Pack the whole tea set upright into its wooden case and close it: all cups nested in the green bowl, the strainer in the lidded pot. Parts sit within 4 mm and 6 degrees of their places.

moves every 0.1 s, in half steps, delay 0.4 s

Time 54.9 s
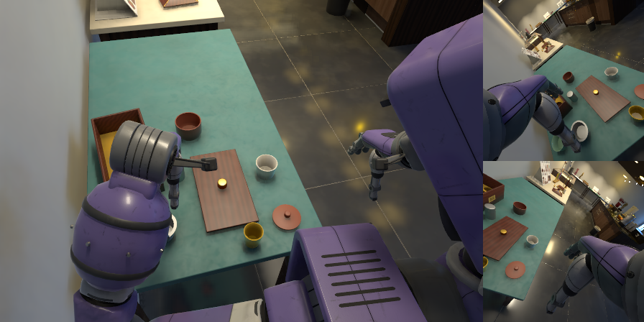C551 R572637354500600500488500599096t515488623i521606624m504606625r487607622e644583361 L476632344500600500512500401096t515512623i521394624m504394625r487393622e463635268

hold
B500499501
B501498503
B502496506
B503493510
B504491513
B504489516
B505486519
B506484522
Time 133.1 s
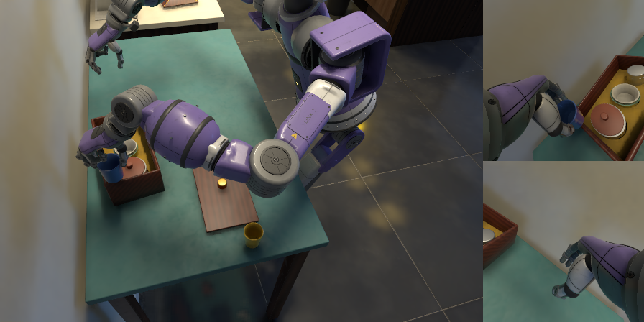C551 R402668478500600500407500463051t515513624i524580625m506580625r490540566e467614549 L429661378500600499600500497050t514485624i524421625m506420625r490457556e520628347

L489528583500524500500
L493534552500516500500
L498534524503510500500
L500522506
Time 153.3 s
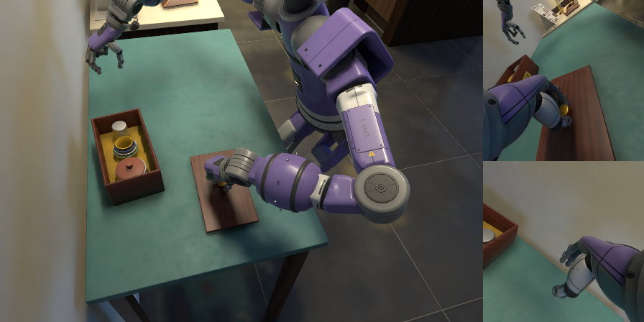C551 R402668478500600500407500463051t515513624i524580625m506580625r490540566e467613549 L497698387500600500560500420020t515469624i524434625m505435624r490460561e573630335

L500488500
L499474501r500499499
L499462501
L499448501
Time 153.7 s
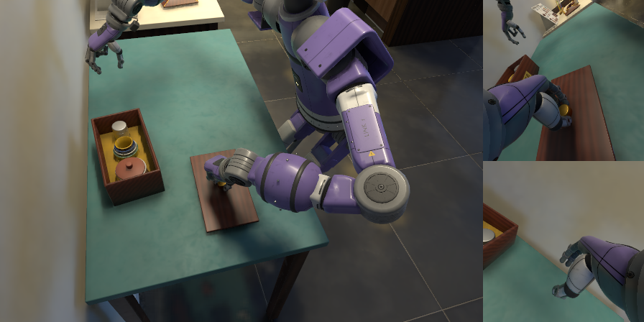C551 R402668478500600500407500463051t515513624i524580625m506580625r490540566e467613549 L497698387500600500560500420019t516470624i524434625m506435625r490458557e573630335

L496434501
L478426506500498500500
L456426514500496500500
L431434520500496500500
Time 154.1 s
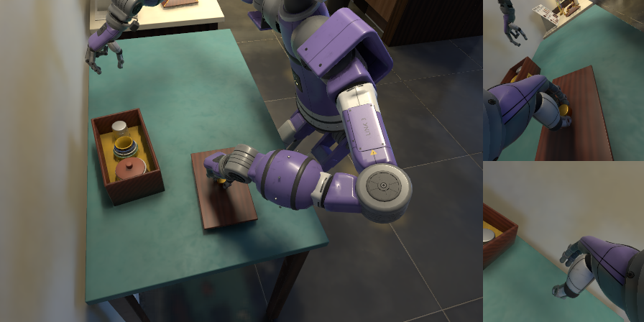C551 R402668478500600500407500463051t515513624i524580625m506580625r490540566e467613549 L497693387500600500560500420019t515469624i524434625m506435625r490457556e574628335

L414448525501496499500
L405460530501494499500
L402468530500494500500e394518518
L402476530500494503500e400510524
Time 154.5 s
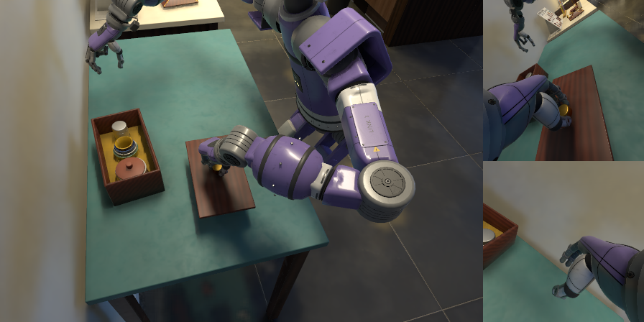C551 R402668478500600500407500463051t515513624i524580625m506580625r490540566e467613549 L493680389500600500561500421019t515469624i524434625m506435625r490457556e570627334

L400480530500494503500e401508531
L402484530500494500500e406506537
L401484528499494501500e409500540
L400486530500496503500e412496546
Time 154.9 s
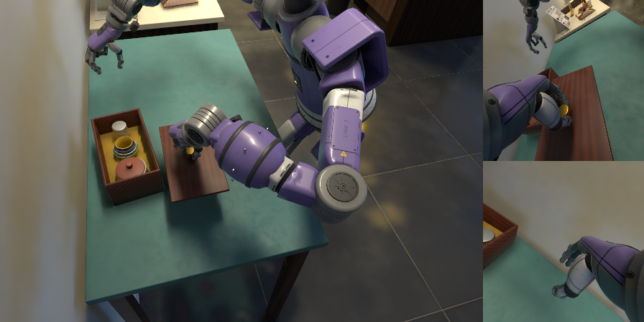C551 R402668478500600501407500463051t515513624i524580625m506580625r490540566e467613549 L471671395501600500564500423019t515469624i524434625m506435625r490457556e544633338

L398488531500496503500
L402492530500494503500
L413502526499494501500t503481494i497510497m500509496
L433510518
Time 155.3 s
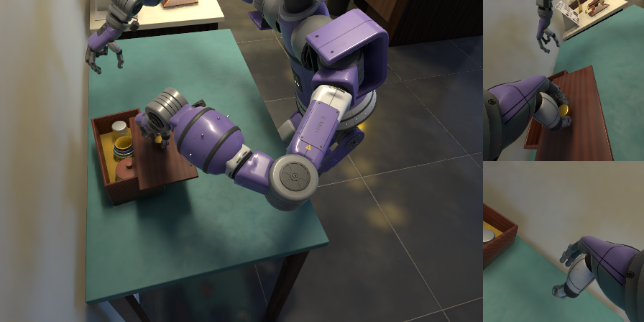C551 R402668478500600500407500463051t515513624i524580625m506580625r490540566e467613549 L453668400501600500567499426019t515469624i524434625m506435625r490457556e529634344

L456516511500498503500
L479516503
L493508501
hold
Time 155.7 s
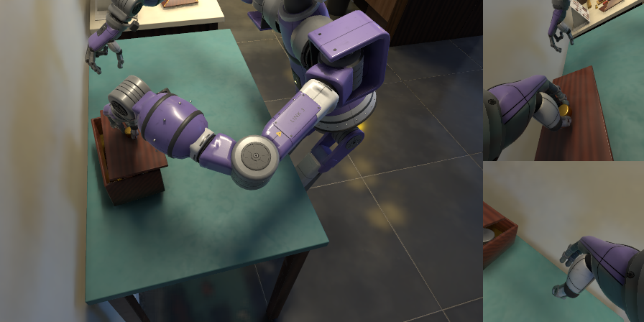C551 R402668478500600500407500463051t515513624i524580625m506580625r490540566e467613549 L433667406501600500570499428019t515469624i524434625m506435625r490457556e512633355

hold
hold
L501500499502500496500
L503502497503502492500
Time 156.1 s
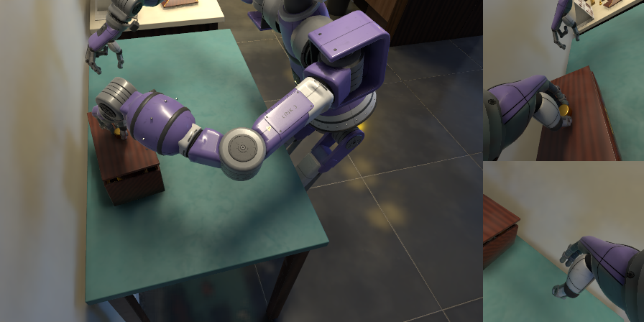C551 R402668478500600500407500463051t515513624i524580625m506580625r490540566e467613549 L426670408500600500570500429020t516470624i523434625m506435625r490457556e508633360

L503502497505502490500
L502502496503502492500
L501506499502502493500t501481494
L500508500
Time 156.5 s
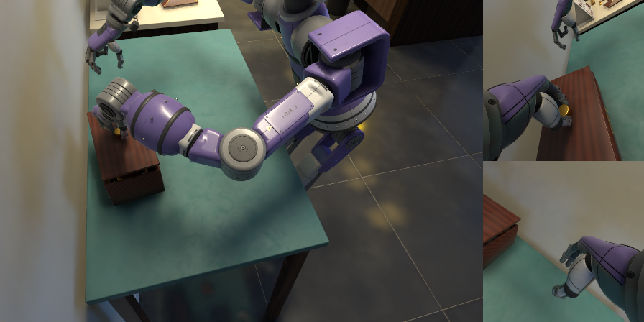C551 R402668478500600500407500463051t515513624i524580625m506580625r490540566e467613549 L426671408501600500570500429020t516470624i523434625m506435625r490457556e508634360

L500506503
L498500504
L497500503
L496502501
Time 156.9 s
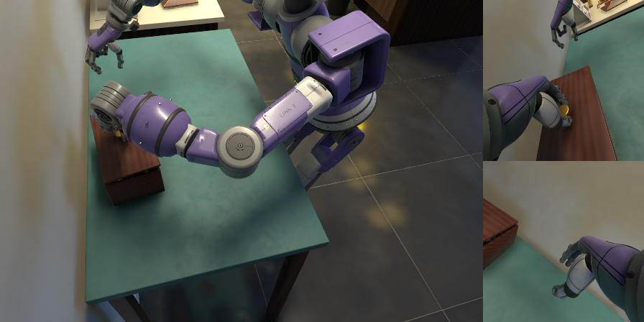C551 R402668478500600500407500463051t515513624i524580625m506580625r490540566e467613549 L427672407508600503569497427020t516470624i523434625m506435625r490457556e507634362

L493502498
L492498497
L496498496498500504500t500480494
L501502499498500510500
